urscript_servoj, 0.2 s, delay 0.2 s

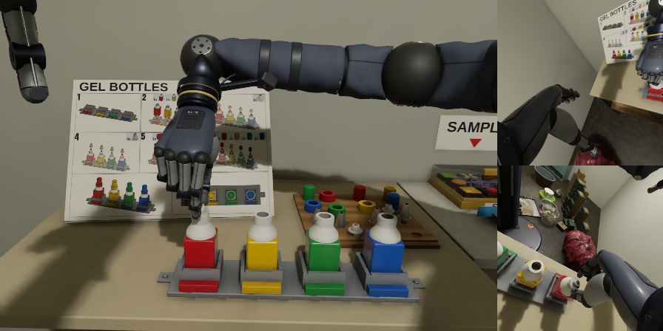R joints 86 11 -81 49 119 -90 -85, 584 -15 128, 0 0 -100, -56 83 0, 13, tips 15 27 124, 15 66 126, 6 44 72, -10 40 64, -21 40 58. L joints 101 53 -67 111 76 -96 53, 523 227 323, 0 0 -100, -100 0 0, 96, tips 15 12 123, 21 -106 124, 4 -106 125, -13 -107 122, -28 -104 102. Torso joints 587. Base. Camera 201 323 351, 62 -72 -31, -75 -66 2
servoj([1.5010, 0.1883, -1.4187, 0.8560, 2.0735, -1.5760, -1.4819]) # right
rq_move(221) # right
set_thumb([0.015, 0.027, 0.124]) # right
set_index([0.015, 0.066, 0.126]) # right
set_middle([0.006, 0.044, 0.072]) # right
set_ring([-0.010, 0.040, 0.064]) # right
set_little([-0.021, 0.040, 0.058]) # right
servoj([1.7578, 0.9283, -1.1733, 1.9301, 1.3256, -1.6832, 0.9337]) # left
rq_move(0) # left
set_thumb([0.015, 0.012, 0.123]) # left
set_index([0.021, -0.106, 0.124]) # left
set_middle([0.004, -0.106, 0.125]) # left
set_ring([-0.013, -0.107, 0.122]) # left
set_little([-0.028, -0.104, 0.102]) # left
set_torso([0.587])
set_base([0.000, 0.000, 0.0000])

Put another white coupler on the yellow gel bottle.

servoj([1.5123, 0.2102, -1.4095, 0.8854, 2.0774, -1.5869, -1.4653]) # right
rq_move(220) # right
set_index([0.015, 0.067, 0.126]) # right
set_middle([0.006, 0.044, 0.074]) # right
set_ring([-0.010, 0.040, 0.066]) # right
set_little([-0.021, 0.039, 0.059]) # right
servoj([1.7585, 0.9279, -1.1732, 1.9314, 1.3258, -1.6842, 0.9351]) # left
set_base([0.000, 0.000, -0.0003])
